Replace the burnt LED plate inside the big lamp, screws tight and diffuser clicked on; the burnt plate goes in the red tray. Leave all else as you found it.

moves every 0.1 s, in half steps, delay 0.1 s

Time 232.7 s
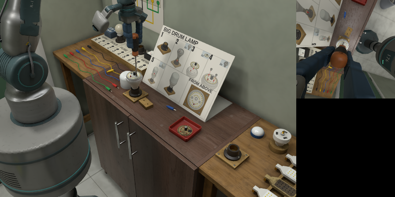C538 R478645528502600497428499431030e425524476

R499492488502436500500
R503496486502422500500
R505496488500422498500
R507498490500422498500
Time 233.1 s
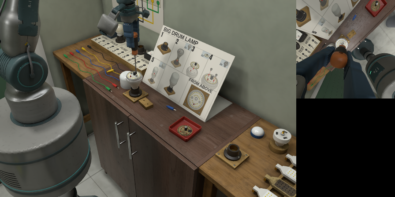C538 R479644525503600499472500404030e423522473

R506498492500426500500
R504496494500452500500
hold
hold
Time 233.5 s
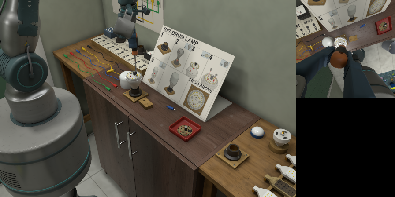C538 R480644524503600500507500400030e424522472

hold
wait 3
R496500500
R496502502
R498500502500498500500
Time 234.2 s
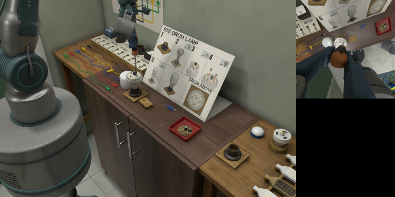C538 R480644524503600500506500400030e424522472

R498498500
hold
hold
hold
R498500498
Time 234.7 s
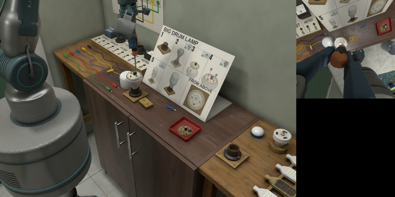C538 R480645525503600500507500400030e424523472

R498502498
R498504498
R498504500
R498504500
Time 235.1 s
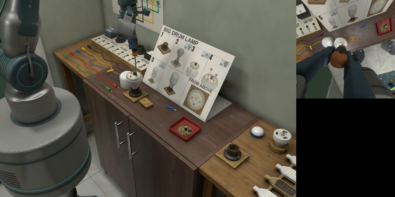C538 R480646525503600500507500400030e424523473

R498498500
hold
hold
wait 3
R496496500502508500500
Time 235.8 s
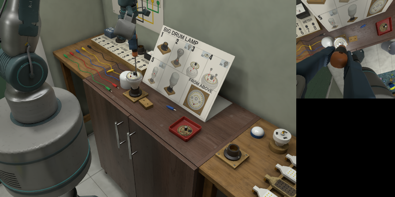C538 R480646525503600499507499400030e425523473

R490498503502550500500
R486502509500594500500
R485502513500616500500
R489502515500610500500
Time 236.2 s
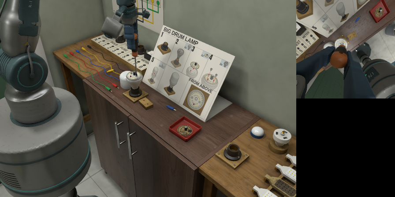C538 R478646526504600497463499407030e424523474

R493500512502570500500
R496500504504528502500
hold
hold
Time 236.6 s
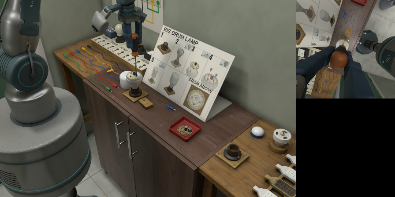C538 R478646527502600496427499432030e425524476

R496492502
R496484502502492500500
R498486494502466500500
R503492486502438500500
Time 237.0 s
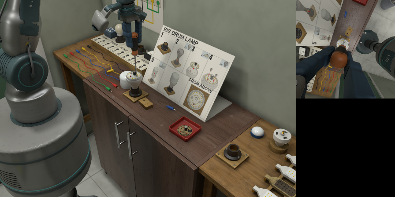C538 R477645528502600497430499428030e424523475

R505496484502422500500
R507496486500420500500
R507498490500420498500
R506498492500426498500
